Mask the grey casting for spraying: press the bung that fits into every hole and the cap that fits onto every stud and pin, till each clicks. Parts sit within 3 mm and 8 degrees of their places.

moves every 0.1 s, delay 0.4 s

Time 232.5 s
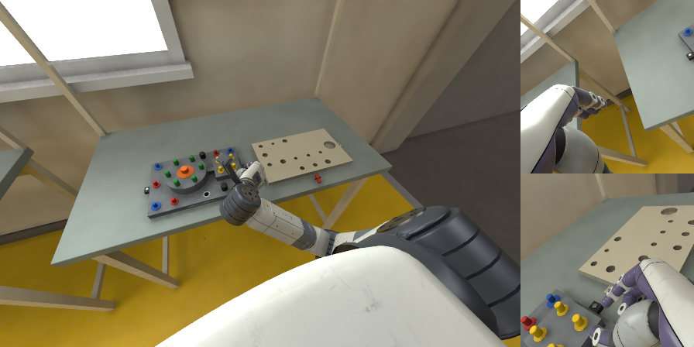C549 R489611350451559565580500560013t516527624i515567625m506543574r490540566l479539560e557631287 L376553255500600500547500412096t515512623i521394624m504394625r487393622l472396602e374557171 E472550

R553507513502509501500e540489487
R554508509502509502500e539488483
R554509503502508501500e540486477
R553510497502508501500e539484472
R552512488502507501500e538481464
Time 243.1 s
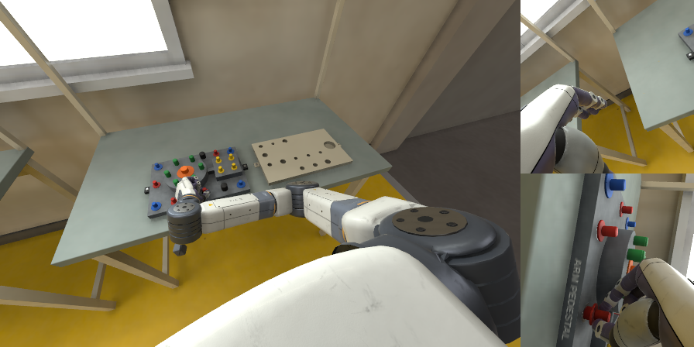C549 R454623335535563569411500546002t515535624i516558626m506544568r490542560l479541555e534611320 L376553255500600500547500412096t515512623i521394624m504394625r487393622l472396602e374557171 E472550

R500502500t502510497i501489496m500500499
R500504500t503515495i503484494m500500498r499500499l500500499
R500506500t503518494i503482493m500500497r499501497l500500498
R500508500t504520493i504481492m500500497
R501509500i503481492m500500497l500501498
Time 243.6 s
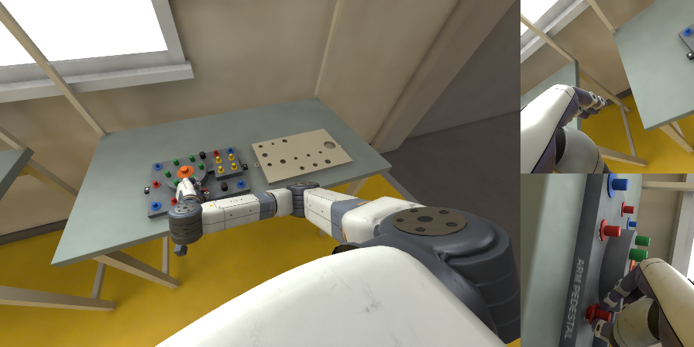C549 R455624335535563569411500546002t516535625i516558626m506544568r490542560l479541555e534611320 L376553255500600500547500412096t515512623i521394624m504394625r487393622l472396602e374557171 E472550

R501510500i502480492r500501498
R501510500t505518493m500501499l500501499
hold
hold
R501504501t504510497i502490496
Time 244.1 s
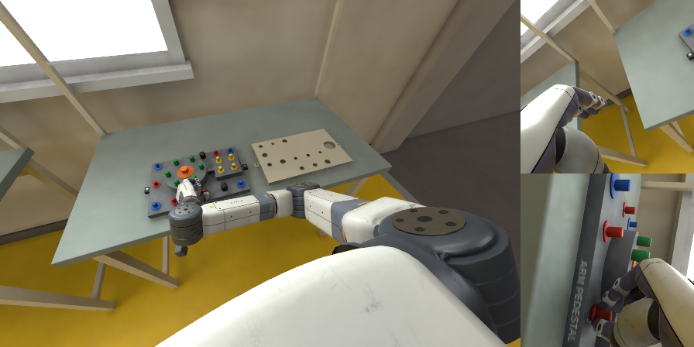C549 R454625335535563569411499546000t514536624i517558626m506544564r490543557l478541552e534611320 L376553255500600500547500412096t515512623i521394624m504394625r487393622l472396602e374557171 E472550

R501502501t500500501i499500500m500499500
R500501502t500498500i500502500
R500499502t500496500i500504500
R501494501t500490499i499511499m500500502r500499502l500499502
R501488501t501486499i499515499m500497504r500497504l500499503
R500478500t501491500i499509500m500499507r500498506l501498505
R500469499t501497500i500503500m500500506r500499503l500499503e490489509
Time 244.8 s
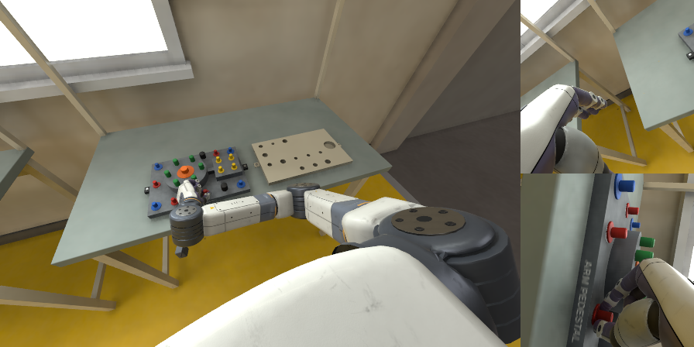C549 R455626335535563569411500545003t513534625i516559626m507545563r490543556l478542551e535612319 L376553255500600500547500412096t515512623i521394624m504394625r487393622l472396602e374557171 E472550

R503461497i500499500m500501506r500500502l500500503e488486511
R507456494r500500502l500500502
R510460490500500500500i500499500e488502493
R512468489m500500501r500500502l501500501e487529465
R512479491r500500502l501500501e488536455
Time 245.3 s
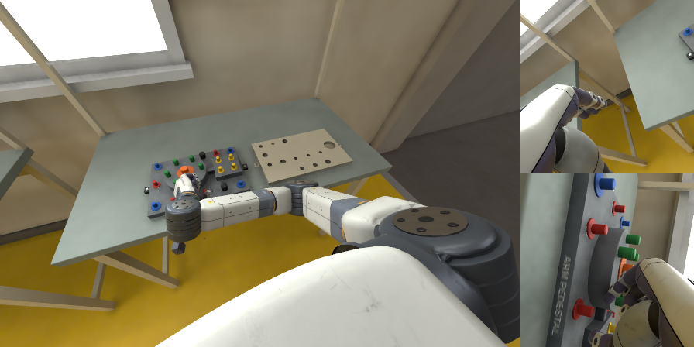C549 R455618335535563569411500546021t514522624i515573625m507543570r490541562l478540556e532609321 L376553255500600500547500412096t515512623i521394624m504394625r487393622l472396602e374557171 E472550

R510487494r500500502e491526464
R506493497r500500502l500499501e495512481
hold
hold
hold
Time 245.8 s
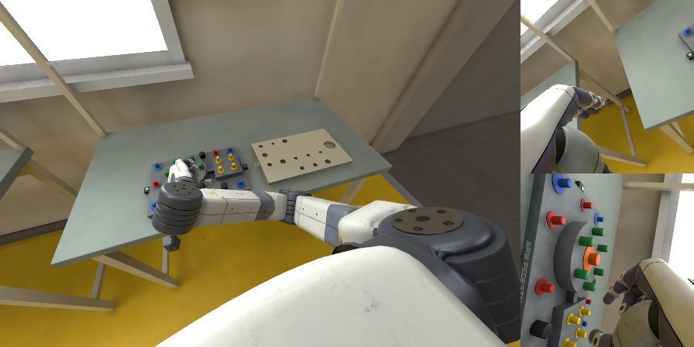C549 R460600331535564569411500545020t515522624i515572625m507543574r490541564l478540558e526614313 L376553255500600500547500412096t515512623i521394624m504394625r487393622l472396602e374557171 E472550

hold
hold
hold
hold
hold
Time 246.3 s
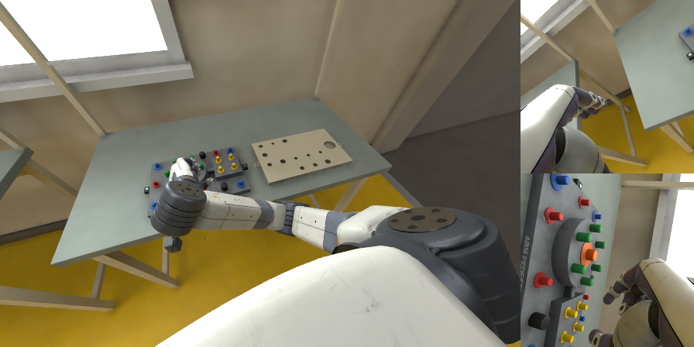C549 R461598330535563569411500545020t515522624i515572625m507543574r490540566l478539559e525617308 L376553255500600500547500412096t515512623i521394624m504394625r487393622l472396602e374557171 E472550

hold
hold
hold
hold
hold
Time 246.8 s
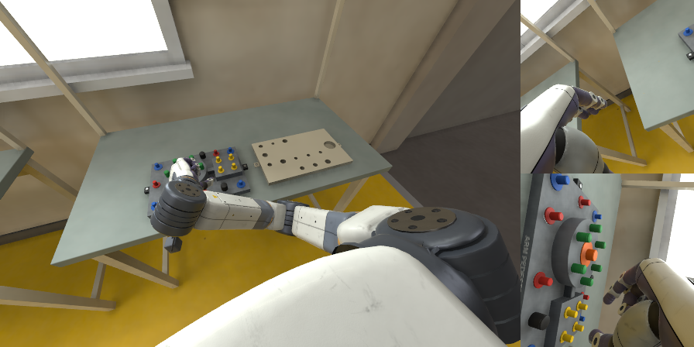C549 R461598330535563569411500545020t515522624i515572625m507543574r490540566l478539559e525617308 L376553255500600500547500412096t515512623i521394624m504394625r487393622l472396602e374557171 E472550

done
